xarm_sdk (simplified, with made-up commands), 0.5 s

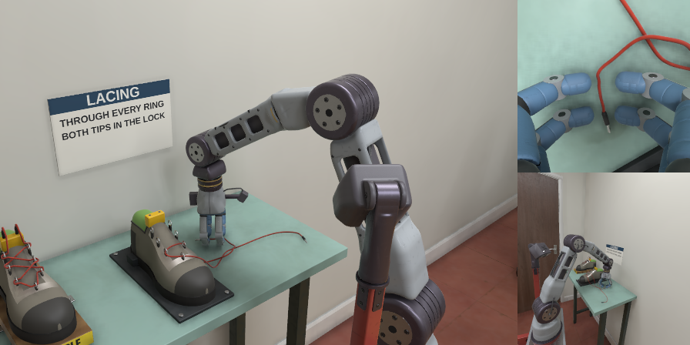R 793 169 1, -4 -4 -100, -83 55 1, 20, tips 18 -18 131, 18 18 131, -18 18 131, -18 -18 131. Base. Camera -189 696 697, 76 -51 -41, -55 -84 2
arm.set_servo_cartesian([792.7, 168.9, 1.5, 179.3, -3.3, -123.6])
arm.set_gripper_position(134)
arm.move_thumb(18.1, -17.9, 130.9)
arm.move_index(18.4, 18.0, 130.7)
arm.move_middle(-18.4, 18.0, 130.9)
arm.move_ring(-18.4, -17.9, 130.7)
base.move(0.0, 0.0, 0.0)

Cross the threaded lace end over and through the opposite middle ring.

arm.set_servo_cartesian([800.6, 178.2, 14.3, 179.9, -0.6, -111.8])
arm.set_gripper_position(133)
arm.move_thumb(18.2, -18.2, 130.8)
arm.move_index(18.4, 18.5, 130.1)
arm.move_middle(-18.4, 18.4, 130.7)
arm.move_ring(-18.4, -17.6, 130.8)
base.move(0.1, 0.0, 0.0)
